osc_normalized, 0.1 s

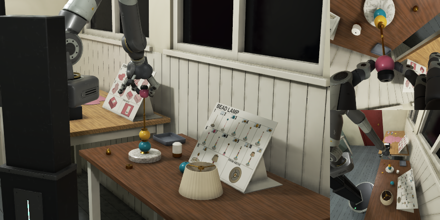R 634 -38 319, 53 10 -84, 1 99 12, 40, tips 0 -34 176, 30 107 171, 0 30 178, -30 99 175. Base. Camera -1378 -1000 749, 90 38 -23, 39 -92 0

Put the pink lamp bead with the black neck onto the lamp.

[0.001, 0.000, -0.047, 0.000, 0.000, 0.000, 0.67, 0.000, 0.000, 0.000, 0.000, 0.000, 0.000, 0.000, 0.000, 0.000, 0.000, 0.000, 0.000, 0.000, 0.000, 0.000]
